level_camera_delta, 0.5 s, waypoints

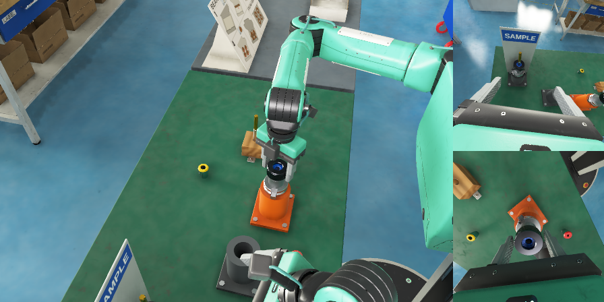R 113 763 650, 0 100 0, 75 0 -66, 62. L -1 582 251, -65 68 33, 43 -3 90, 110. Base. Camera 943, -1 73 68, 100 2 0

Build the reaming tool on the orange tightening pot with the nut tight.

R500499500500495500478 L500500500500500500500 B500500500
